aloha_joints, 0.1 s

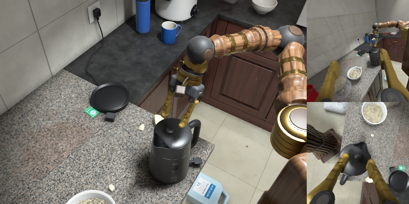R joints 84 119 110 132 -68 -75 155, 271 -432 277, 33 27 -91, 63 -78 0, 46. L joints 145 41 33 110 48 -52 64, 429 62 470, -2 -100 -7, -100 2 2, 100. Torso joints 427. Camera 460 76 921, -16 -66 -73, -98 21 2
[2.537, 0.718, 0.580, 1.919, 0.829, -0.900, 1.124, 1.00, 1.460, 2.079, 1.918, 2.310, -1.184, -1.305, 2.703, 0.46, 0.427]

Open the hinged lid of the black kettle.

[2.536, 0.717, 0.580, 1.918, 0.830, -0.900, 1.124, 1.00, 1.444, 2.064, 1.871, 2.315, -1.220, -1.256, 2.699, 0.46, 0.427]
